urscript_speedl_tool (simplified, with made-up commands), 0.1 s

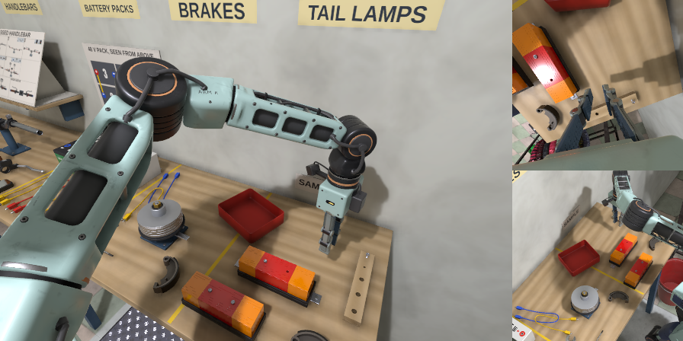R 174 505 457, -2 100 0, 62 1 78, 25. Camera 608, 0 55 84, 100 1 0

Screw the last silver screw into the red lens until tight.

speedl(in_tool([-0.156, 0.094, -0.004, -0.02, -0.10, -1.88]), a=5)
rq_move(208)
